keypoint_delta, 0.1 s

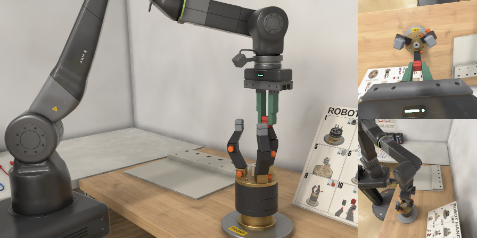R 205 195 947, -1 100 -1, -61 0 79, 21. Base. Camera 466, -1 19 98, 100 4 0

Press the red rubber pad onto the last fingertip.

R500504500488499519514499486 B500500500
